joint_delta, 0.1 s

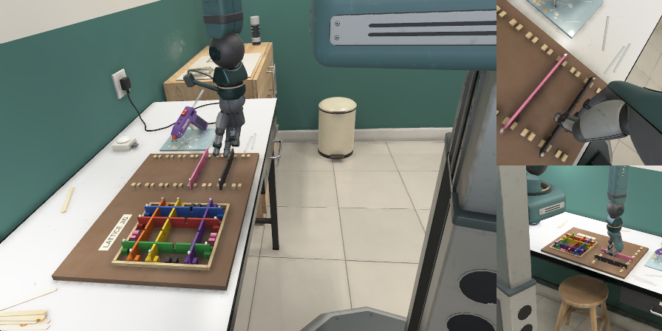R joints 19 63 117 0 61, 408 -79 835, -10 59 -80, 14 -79 -60, 0, tips 45 46 119, 21 48 121, 6 40 64. Torso joints 820. Base. Camera 38 565 1219, 39 -78 -50, -91 -40 -8

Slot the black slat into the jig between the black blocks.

R520519489492545500t501500500i500500500m500500500 B500500500
